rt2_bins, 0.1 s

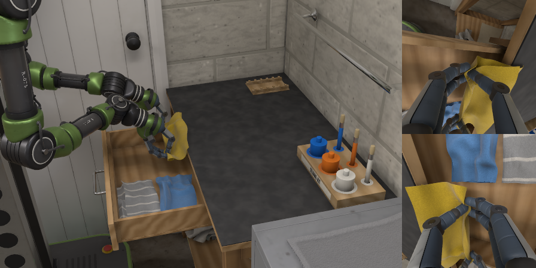R 410 -2 772, 33 0 -94, -94 0 -33, 0, tips 0 -10 143, 12 2 145, -12 1 146. L 418 164 778, 33 0 -94, 94 7 33, 0, tips 0 5 145, 12 -6 147, -12 -6 147. Base. Camera 278 -1309 1649, 17 83 -53, 97 -22 -5

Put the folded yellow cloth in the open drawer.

0 125 128 122 128 128 128 255 128 128 128 128 128 128 128 128 128 126 127 121 128 128 128 255 128 128 128 128 128 128 128 128 128 128 128 128
